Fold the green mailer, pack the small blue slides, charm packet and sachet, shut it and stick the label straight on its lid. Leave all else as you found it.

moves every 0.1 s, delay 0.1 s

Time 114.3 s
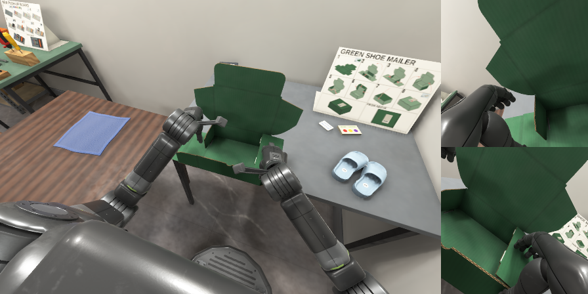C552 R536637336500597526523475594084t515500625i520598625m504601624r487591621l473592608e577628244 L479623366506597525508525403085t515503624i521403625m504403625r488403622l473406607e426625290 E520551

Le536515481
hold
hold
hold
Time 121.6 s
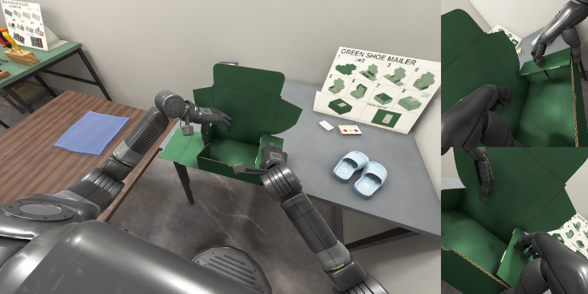C553 R536637336500597526522475594084t514500625i521599625m504601624r487591621l473592608e577628244 L497628362516598506409517463085t515503625i521403625m504403625r488403622l473406607e417614301 E520551

Rm500489501 L513525503
Rt502516501i500488502 L504525503
L496518505
L490512505
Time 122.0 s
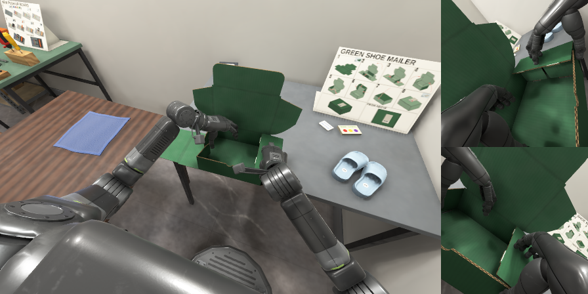C553 R536637336500597526522475594084t514501625i521599625m505601624r487591621l473592608e577628244 L501637363516599507409517461084t515503625i521403625m504403625r488403622l473406607e422618299 E520551

Rt502517501 L485505507
L483502507
L483500507
L485501506
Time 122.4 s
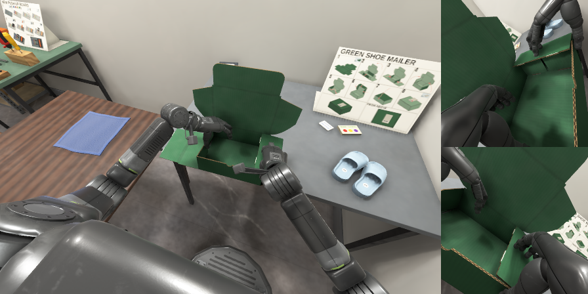C553 R536637336500597526522475594084t514501625i521599625m505601624r487591621l473592608e577628244 L495639365516598507410518461083t516501625i521403625m504403625r488403622l473406607e419617297 E520551

L490501505t499502499
Ri500487501 L496498502t499503499
Rt502518500 L502486499
L501474497500499500500t500501500
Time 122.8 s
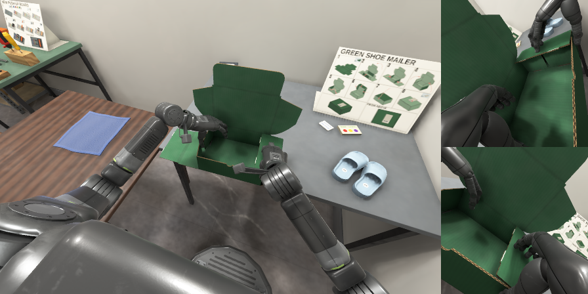C553 R536637336500597526522475594084t514501625i521599625m505601624r487591621l473592608e577628244 L491639365516598507409517461085t515503624i521403625m504403625r488403622l473406607e416616297 E520551

Rt502517501i500488502 L489472492502497497500
Rt502514501i500490502m499490501 L473479486503495494500t500499500
Rt501509501i500492501m499491501 L459487481504493491500e463501457
Rt501508501i500493501 L453491480505491489500e463502446
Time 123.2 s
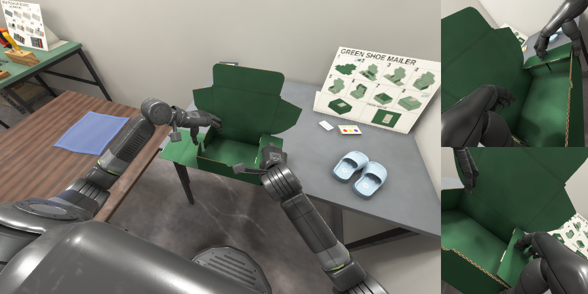C553 R536637336500597526522475594084t514501625i521599625m505601624r487591621l473592608e576628244 L484628361521597511413524457085t515503624i521403625m504403625r488403622l473406607e409615294 E520551

Rt501507501m500491501 L450500482506490489500e468502437
L448508485506490489500e477503434
Rt502506501m500492502 L447515487507490489500e489505433
L447519489508490489500e501507436
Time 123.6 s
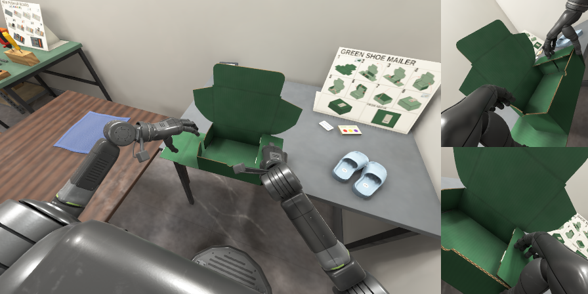C552 R537637336500597526522475594085t514500625i521599625m504601624r487591621l473592608e577628244 L464628354534591524425542449084t515503624i521403625m504403625r488403622l473406607e397616269 E520551

Rt501507501 L448523491508490489500e512510443
Rt501508501 L452528495509491488500
Rt501509501i500492502m499491502 L460537500511492487500
Rt501510501m499491501 L470542507512493487500
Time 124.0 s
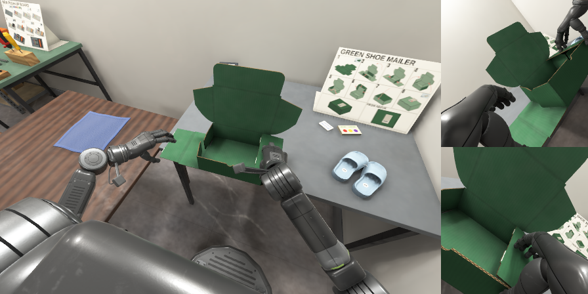C552 R537637336500597526522475594085t514500625i521599625m505601624r487591621l473592608e577628244 L444638351545580540440560447084t515503624i521403625m504403625r488403622l473406607e401620247 E520551

Rt501511501i500491502 L486541513512494488500
Rt502514501i500489502m500489501 L500533518511495489500
Rt502516501i500488502 L510523520509496491500
L513515521507497493500
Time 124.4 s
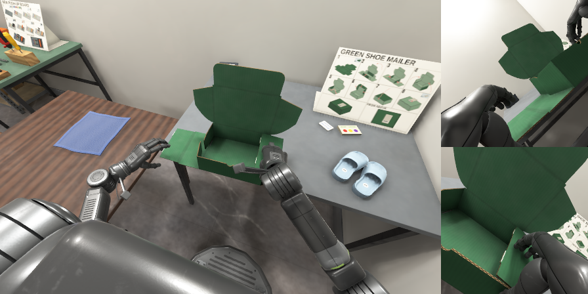C552 R537637336500597526522475594084t514500625i521599625m504601624r487591621l473592608e577628244 L439652356554563556457578455085t515503624i521403625m504403625r488403622l473406607e418629247 E520551

L515507521505499496500
L514503520
L509500513501500499500
L504500506
